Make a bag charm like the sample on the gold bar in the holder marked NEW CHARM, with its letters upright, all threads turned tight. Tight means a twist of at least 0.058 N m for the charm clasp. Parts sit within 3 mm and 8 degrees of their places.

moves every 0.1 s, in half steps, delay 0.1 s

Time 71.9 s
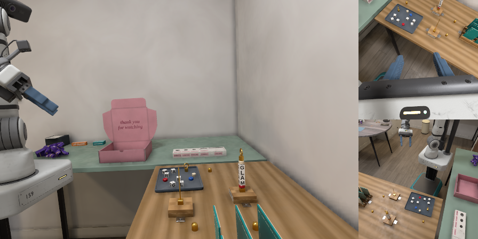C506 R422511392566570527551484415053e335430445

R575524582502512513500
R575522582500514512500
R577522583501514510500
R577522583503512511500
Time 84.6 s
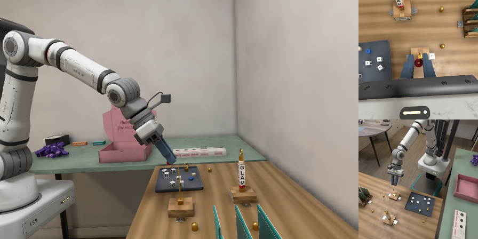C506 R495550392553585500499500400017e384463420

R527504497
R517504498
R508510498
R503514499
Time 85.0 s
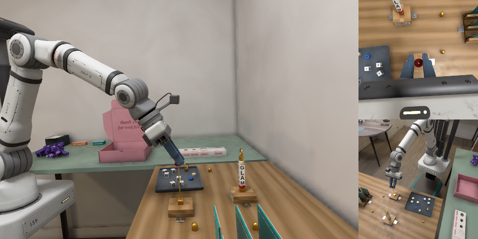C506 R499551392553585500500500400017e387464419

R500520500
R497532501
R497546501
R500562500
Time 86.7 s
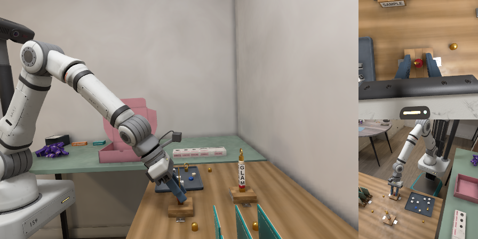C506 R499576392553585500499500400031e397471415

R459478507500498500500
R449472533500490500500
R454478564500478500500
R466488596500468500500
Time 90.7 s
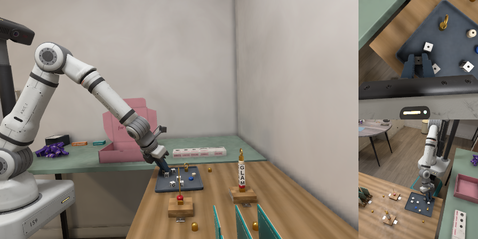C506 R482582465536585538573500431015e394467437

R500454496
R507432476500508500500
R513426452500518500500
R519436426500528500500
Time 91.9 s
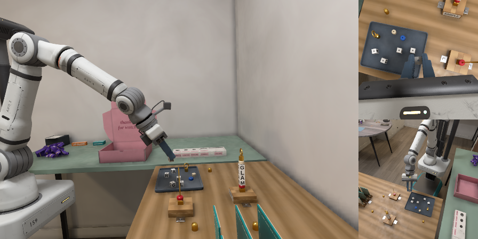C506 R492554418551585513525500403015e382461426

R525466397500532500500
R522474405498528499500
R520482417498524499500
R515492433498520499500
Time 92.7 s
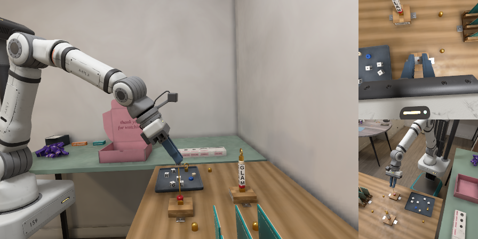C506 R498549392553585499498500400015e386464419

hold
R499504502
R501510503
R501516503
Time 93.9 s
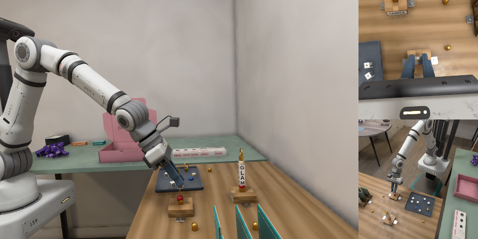C506 R498568392553585499498500400015e393468417

R499526502
R500514500
R500506500500500500513
hold
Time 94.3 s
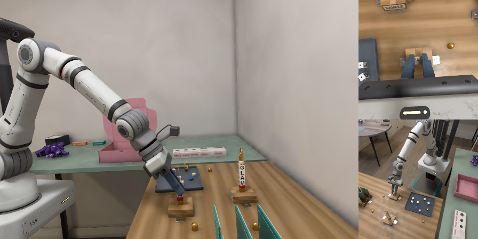C506 R498572392553585499498500400017e395469416

hold
hold
hold
hold
R481486501
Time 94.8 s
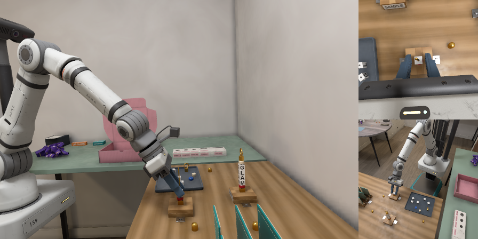C506 R498572392553585499498500400028e395469416

R464474507500498500500
R459472539500492500500
R472484576500486500500
R487498603500484500500
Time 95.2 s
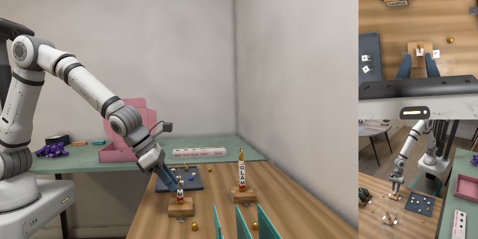C506 R492568397553585501502500400028e388465420

R494504612500482500500
R497506614500480500500
R498506616500480500500
R498506616500480500500
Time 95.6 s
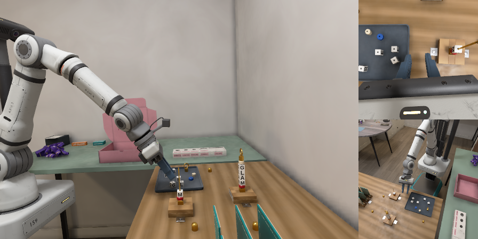C506 R491569419553585507514500401028e387463427

R498506616502480501500
R497508614502480501500
R497508614500480500500
R496506611500480500500
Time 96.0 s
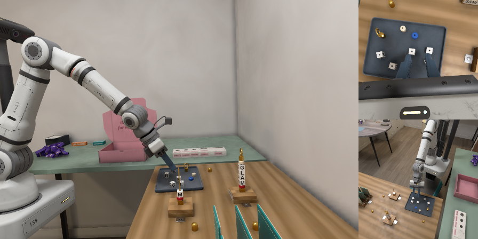C506 R491570443551585515528500404028e388464435

R498504605500482500500
R499504582502486501500
R500502560502490501500
R498500531
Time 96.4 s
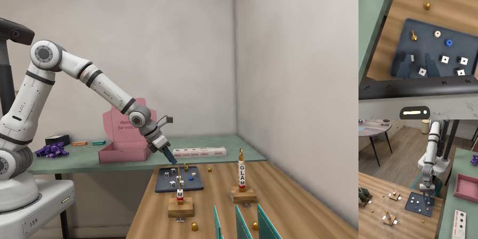C506 R491572462549585520539500408028e390465440

hold
R499500502
hold
R500502500
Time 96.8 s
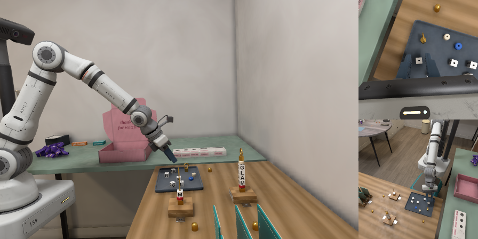C506 R490572465548585521540500408028e390465441

R501516498
R501532498
R500542500
R500540500
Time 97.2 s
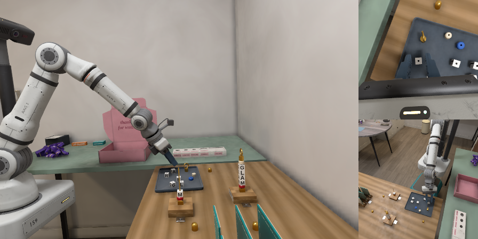C506 R491577465548585521540500408028e393467441

R500532500
R500522500
R498510499
R498504499
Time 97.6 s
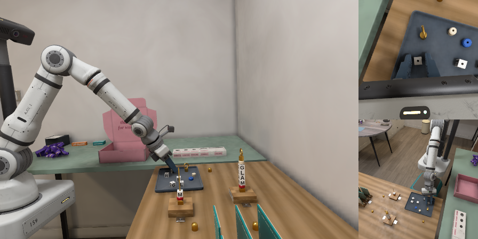C506 R491582465548585521540500408028e396468442

R500502500500502500500
R500500500500502500472
hold
hold
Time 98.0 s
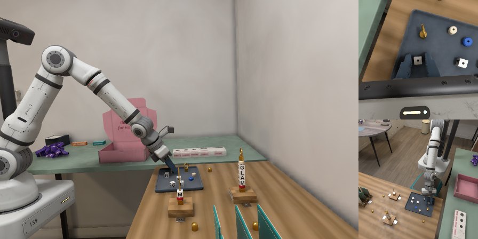C506 R491582465548585521539500408023e396468442

hold
hold
hold
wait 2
R500478500
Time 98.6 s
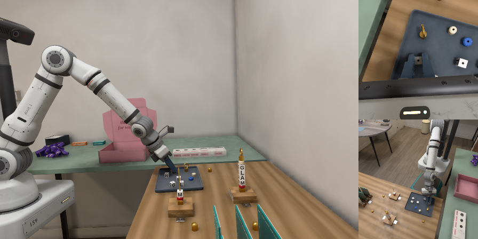C506 R491582465548585521539500408015e396468442

R500454496
R501432478500504500500
R506426453500508500500
R511436424500514500500
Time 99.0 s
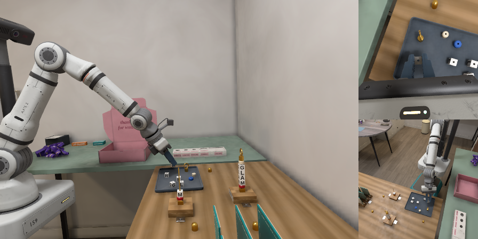C506 R491571460549585520537500407015e389464439

R512452403500518500500
R512464394498520499500
R512464394498520499500
R512464394500518500500
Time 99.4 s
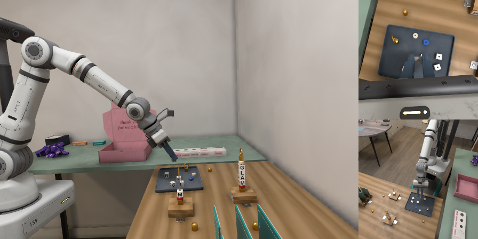C506 R493562440552585513524500403015e385462433

R512466394500518500500
R512466394500518500500
R512464394498518499500
R512464394498518499500
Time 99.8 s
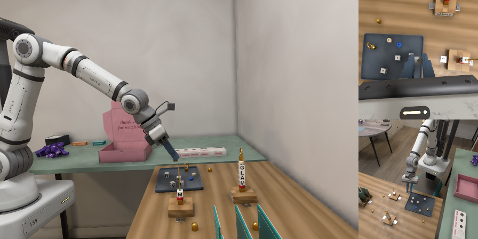C506 R496555418553585507512500401015e383462427

R511466396500516500500
R511474405500516500500
R509482415500514500500
R507494435497510501500
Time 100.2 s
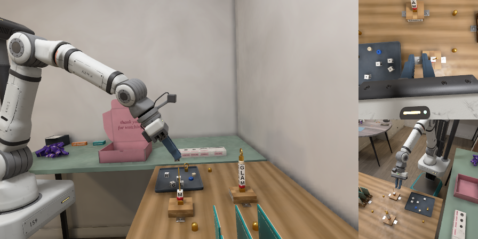C506 R497549399553585501501501400015e384463421

R506502450498506499500
R503504471
R501502489500502500500
hold
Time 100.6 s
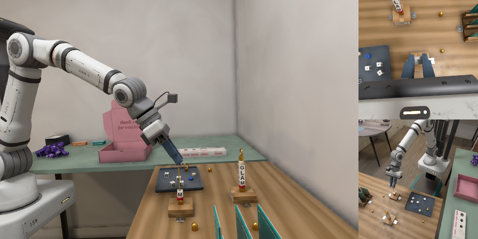C506 R498549392553585499498500400015e386464419

hold
R500502500
R500508500
R501516498
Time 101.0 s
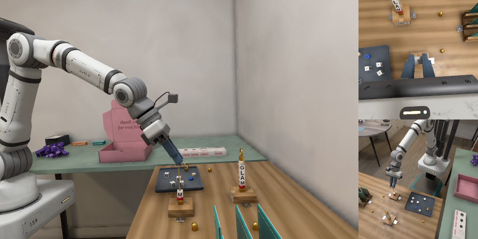C506 R498550392553585499498500400015e386464419

R501522498
R498526499
R497532501
R500542500
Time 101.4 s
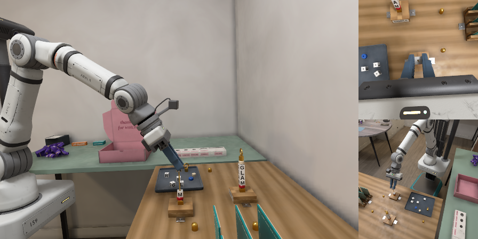C506 R498555392553585499498500400015e388465418

R500550500
R500552500
R497544501
R500532500
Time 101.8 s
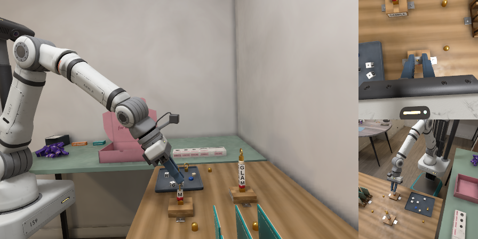C506 R498565392553585499498500400015e392467417

R500522500
R500512500
R500506500500500500513
R500502500
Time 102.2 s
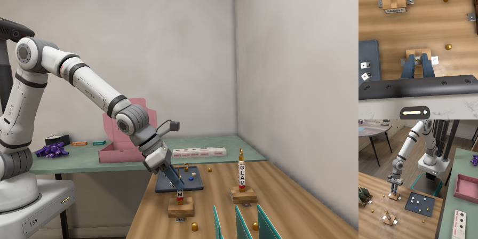C506 R498568392553585499498500400015e393468417

hold
hold
hold
hold
R481490501
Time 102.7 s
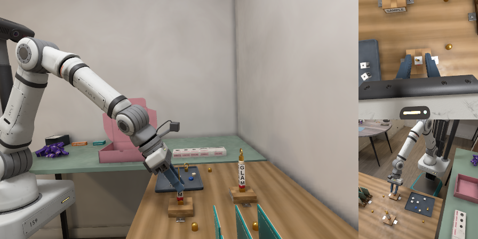C506 R498569392553585499498500400028e393468417

R465480505
R460478526500498500500
R471486550500494500500
R493502577500492500500
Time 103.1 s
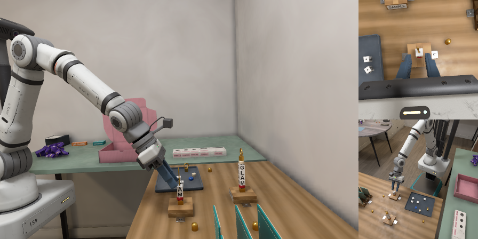C506 R492566395553585499499500400028e387464420

R510512591500492500500
R521520600500490500500
R523522601500490500500
R521518595500492500500
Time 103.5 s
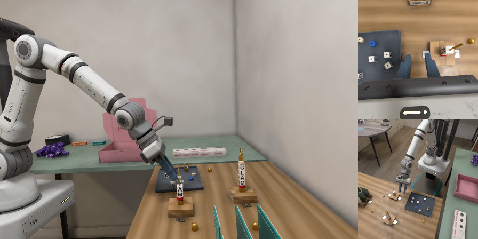C506 R495568413553585502506499400028e390465426

R521516588501492498500
R518512570503494499500
R512508548502494501500
R506504526500496500500
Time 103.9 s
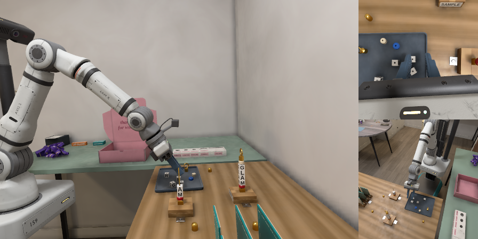C506 R499571430553585505510500401028e393466431

hold
hold
hold
R499516497
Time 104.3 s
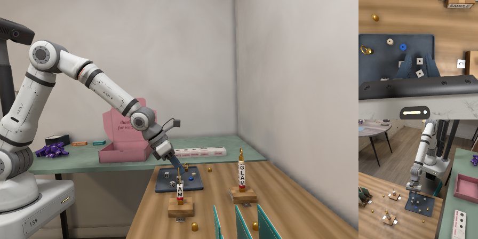C506 R499572432553584506512500401028e394467431

R499532497
R499542497
R501538498
R499532497
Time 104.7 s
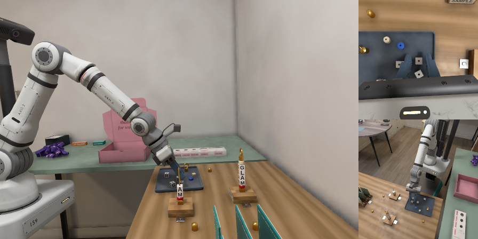C506 R499578431553585506512500401028e397469431

R500524500
R500512500
hold
hold
